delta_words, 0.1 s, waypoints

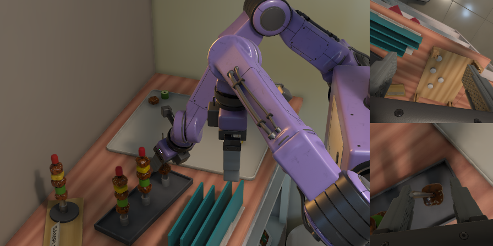R -83 999 1303, -34 83 43, 79 0 62, 53. L 72 687 903, 0 100 0, -11 0 -99, 94. Base. Camera 1089, -1 56 83, 100 3 0

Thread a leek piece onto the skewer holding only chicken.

R right 10 up 100 away 10 cw 9 L right 1 up 1 near 1 B500500500
